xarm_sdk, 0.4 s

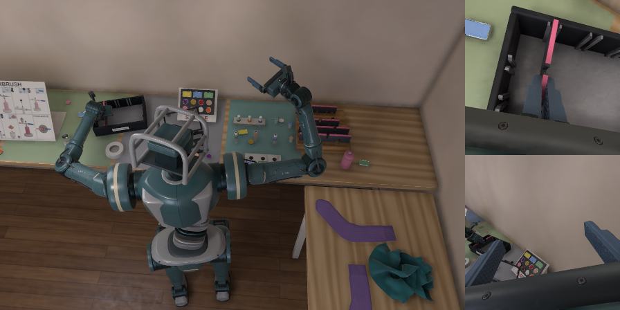R 385 -356 1344, 82 57 -7, 56 -79 24, 110. L 628 379 900, 54 4 -84, 8 -100 0, 5. Base. Camera -744 -122 2424, 57 -6 -82, -11 -99 -1
right.set_servo_cartesian([385.0, -356.1, 1344.4, 106.3, -75.6, 108.7])
right.set_gripper_position(850)
left.set_servo_cartesian([627.7, 378.9, 899.7, -179.8, -32.9, 4.3])
left.set_gripper_position(39)
base.move(0.0, 0.0, 0.0)

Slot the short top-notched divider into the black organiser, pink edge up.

left.set_servo_cartesian([627.6, 378.8, 890.1, -179.8, -32.9, 4.3])
left.set_gripper_position(2)
base.move(0.0, -0.3, 0.0)
